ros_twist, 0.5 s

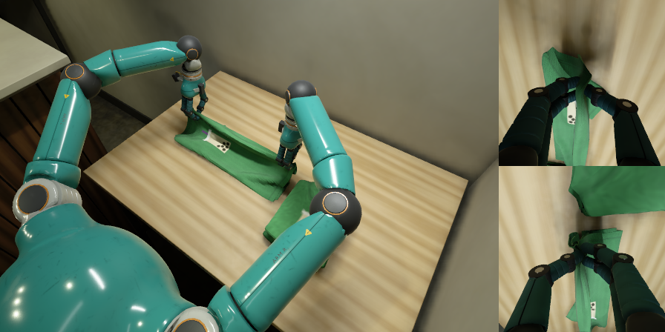R 608 -96 887, -7 0 -100, -100 0 7, 0, tips 0 -6 143, 12 6 145, -12 6 145. L 607 275 883, -8 2 -100, 100 0 -8, 1, tips 0 10 143, 12 -8 145, -12 -9 145. Base. Camera 92 -351 1578, 49 39 -78, 60 -80 -2

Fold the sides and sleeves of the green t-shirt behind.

right_twist: {linear: {x: 0.024, y: 0.001, z: -0.023}, angular: {x: 0.01, y: 0.02, z: 0.00}}
right_gripper: {position: 0.000}
right_thumb: {thumb_x: 0.000, thumb_y: 0.000, thumb_z: 0.000}
right_index: {index_x: 0.000, index_y: 0.000, index_z: 0.000}
right_middle: {middle_x: 0.000, middle_y: 0.000, middle_z: 0.000}
left_twist: {linear: {x: 0.025, y: 0.000, z: -0.025}, angular: {x: -0.02, y: 0.00, z: 0.00}}
left_gripper: {position: 0.000}
left_thumb: {thumb_x: 0.000, thumb_y: 0.000, thumb_z: 0.000}
left_index: {index_x: 0.000, index_y: 0.000, index_z: 0.000}
left_middle: {middle_x: 0.000, middle_y: 0.000, middle_z: 0.000}
cmd_vel: {linear: {x: 0.000, y: 0.000}, angular: {z: 0.000}}
